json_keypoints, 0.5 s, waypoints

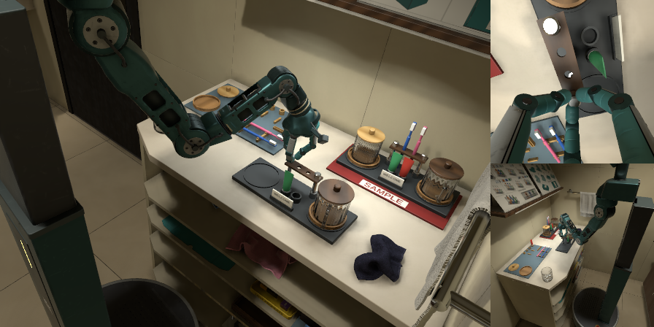R 508 -201 116, 0 3 -100, -75 66 1, 10, tips 0 -10 151, 13 7 151, -13 7 151. Base. Camera -263 -728 821, 57 52 -63, 72 -69 8
{"arm": {"points": [507.4, -204.5, 236.3, 518.8, -211.3, 116.1, 496.6, -191.6, 116.6], "thumb": [0.0, -10.3, 150.9], "index": [12.5, 7.2, 151.0], "middle": [-12.8, 7.4, 151.1]}, "base": [0.0, 0.0, 0.000]}

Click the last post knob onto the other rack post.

{"arm": {"points": [508.0, -207.3, 234.4, 524.2, -218.3, 114.1, 492.5, -190.1, 114.8], "thumb": [0.0, 12.8, 135.9], "index": [-21.4, -8.8, 123.1], "middle": [22.2, -7.6, 123.6]}}
